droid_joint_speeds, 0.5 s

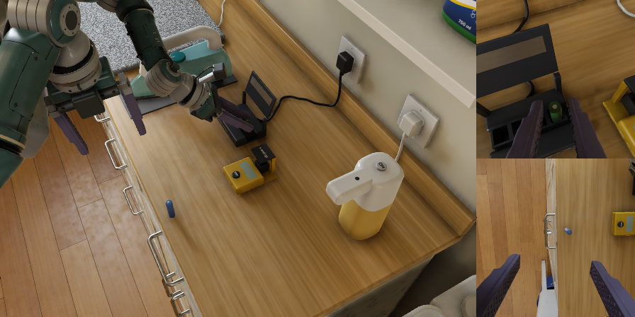R joints 90 3 -67 93 -89 106 -39, 288 43 283, 1 12 -99, 78 62 9, 80. L joints 40 61 -76 105 8 -65 -83, 411 342 54, 63 35 -69, 48 -88 0, 28. Torso joints 671. Camera 614 -315 774, -20 59 -78, 95 30 -2

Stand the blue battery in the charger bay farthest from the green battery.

[0.00, 0.00, 0.00, 0.00, 0.00, 0.00, 0.00, 0.00, -0.04, 0.19, -0.07, 0.72, -0.09, -0.17, -0.18, 0.50, 0.000]
